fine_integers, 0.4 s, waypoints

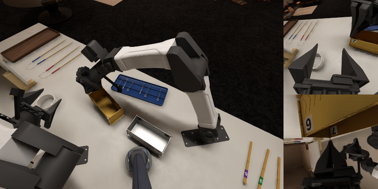R 309 189 888, -7 80 -60, -100 -8 0, 2. L 264 312 950, 84 -34 -43, -51 -78 -37, 75. Camera -75 -1 1394, 55 -8 -83, -15 -99 0
30890,18915,88825,-17418,16027,8789,190,26426,31164,94971,-24270,10376,-16672,7500

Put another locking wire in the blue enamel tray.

30551,18631,96891,-16811,17146,9142,67,26436,31155,94996,-24264,10400,-16666,7500
